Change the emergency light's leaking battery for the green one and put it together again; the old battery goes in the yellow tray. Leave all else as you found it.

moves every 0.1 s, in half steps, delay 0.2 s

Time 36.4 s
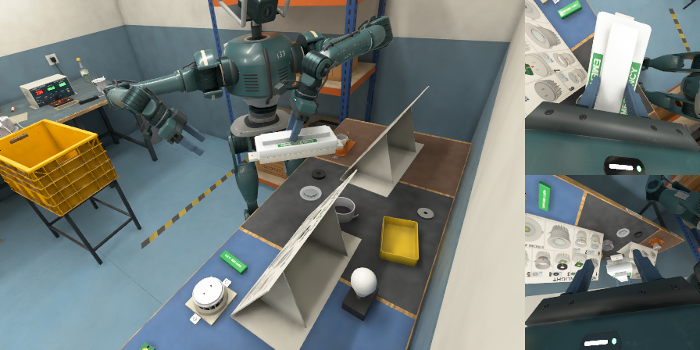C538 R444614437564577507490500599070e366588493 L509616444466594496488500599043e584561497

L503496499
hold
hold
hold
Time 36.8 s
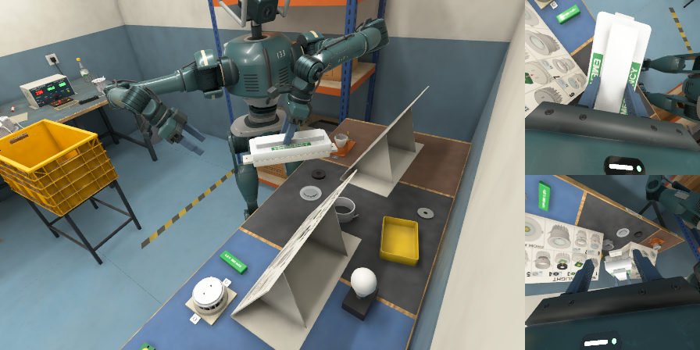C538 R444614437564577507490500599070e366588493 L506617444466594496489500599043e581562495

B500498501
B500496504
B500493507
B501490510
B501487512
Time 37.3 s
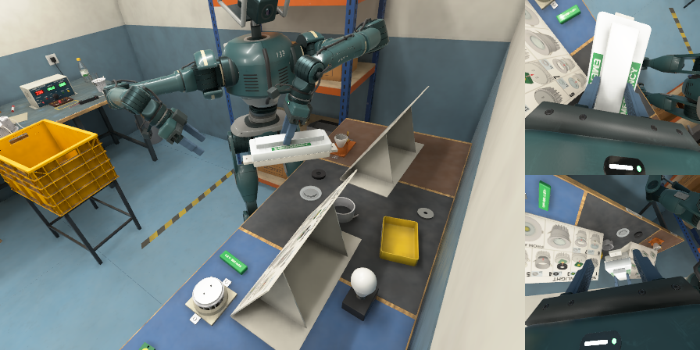C538 R444614437564577507489500599070e365588492 L506617443466594496489500599043e581562496

B501485515
B501483517
B501480520
B501477522
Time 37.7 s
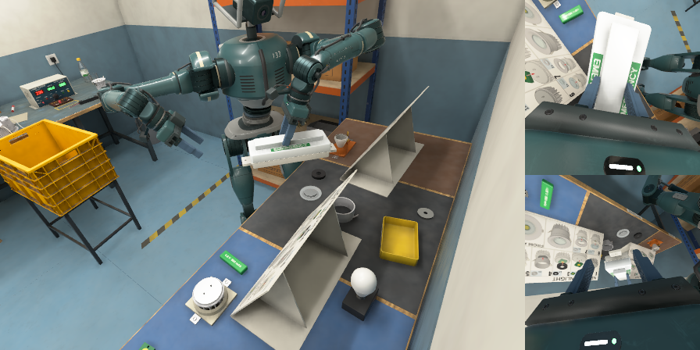C538 R443614434564577509486500599070e363588486 L505617442466594495485500599043e578562497

B501475525
B502473527
B502471529
B502469530
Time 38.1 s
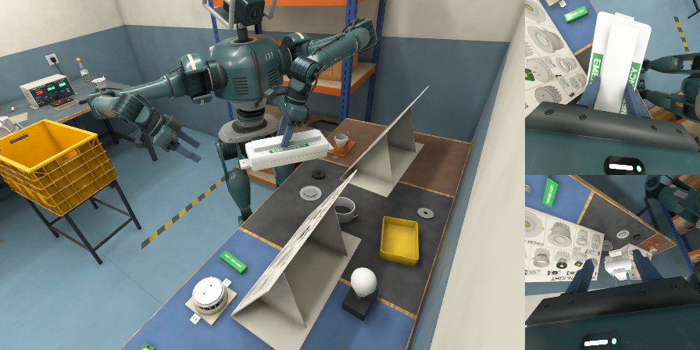C538 R442614428563577514479500598070e358588475 L503617441467594493479500598043e573562500

B502468532
B503466534
B503465535
B503463536
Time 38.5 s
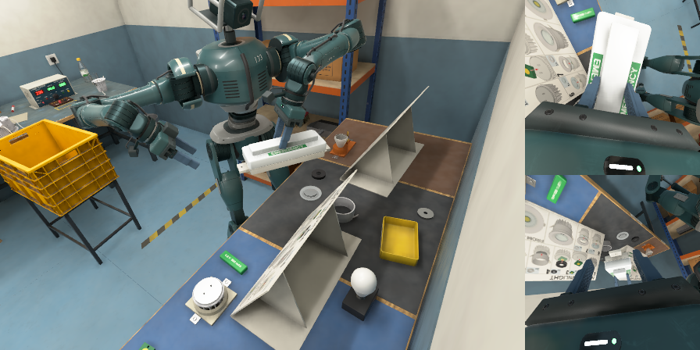C538 R441614419561577519470500595070e354588459 L501617438468594490470500595043e565562504

B503462537
B503462538
B503462538
B503461539
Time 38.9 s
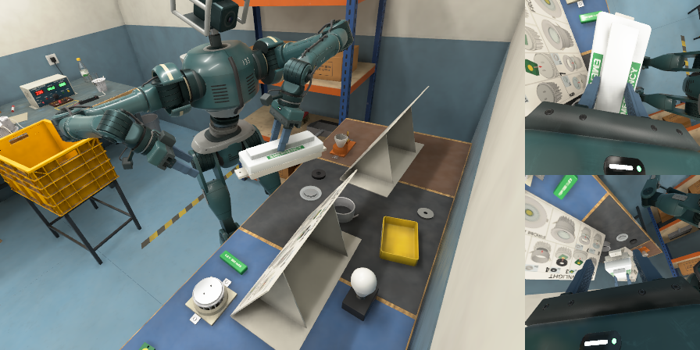C538 R442614409559577526460500592070e350588439 L499617434469594486459500591043e555562507

B503460539
B503460539
B503461539
B503462539
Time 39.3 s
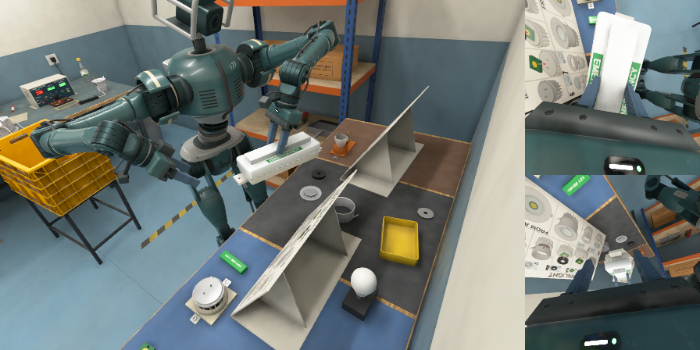C538 R443614399555577533449500586070e349588417 L497617430471594482449500586043e544562509

B503462538
B502463537
B502464535
B502465534
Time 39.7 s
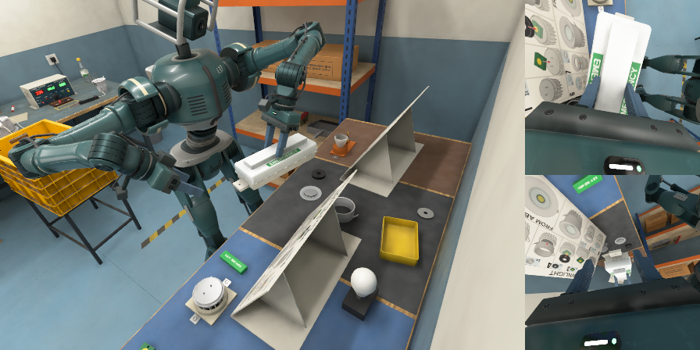C538 R446614389551577539439500579070e350588395 L496617426473594479439500579043e533562510

B503466533
B503468532
B502470530
B502472528
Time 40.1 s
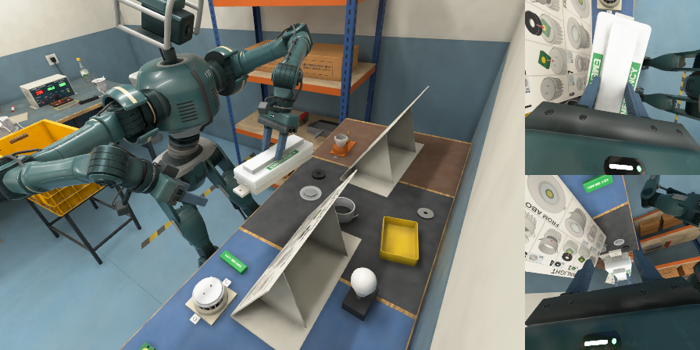C538 R449614379547577544431500573070e353588376 L495617422475594476431500572043e523562509

B502474526
B501476524
B501478521
B501481519
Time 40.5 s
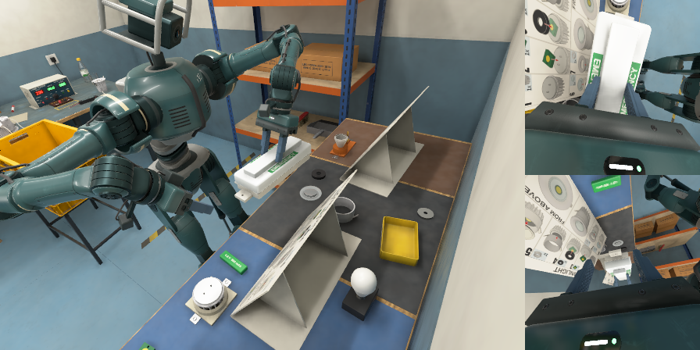C538 R453614372543577548425500566070e358588361 L495617419478594474425500566043e516562508

B501483517
B501486514
B501489511
B500491508
